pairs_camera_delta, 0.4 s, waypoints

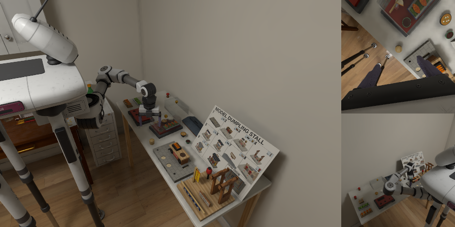R -119 62 1161, -1 83 56, 100 2 0, 98. Base. Camera 862, 1 -83 -56

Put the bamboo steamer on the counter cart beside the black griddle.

position x=+2 y=+109 z=+78 rotation rx=+0.5 ry=-0.3 rz=-0.4 | base forward=+0 left=+0 turn_left=+0.0
